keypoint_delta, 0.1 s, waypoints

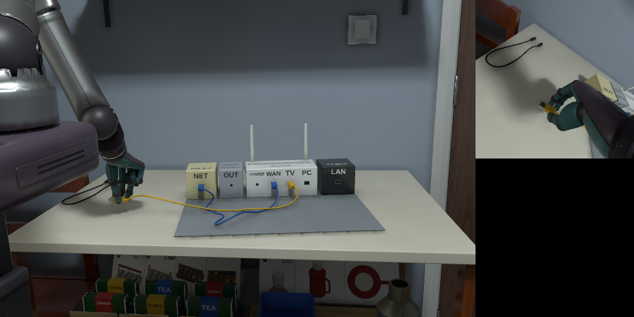R -301 340 1077, -7 100 2, 24 0 97, 10, tips 15 35 124, 24 60 125, 6 60 125, -10 41 57, -21 41 52. Base. Camera 386, -1 23 97, 100 3 0

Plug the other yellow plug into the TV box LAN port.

R500495500503501509498501490t503520492i498489496m499490495r500501499l500500500 B500500500
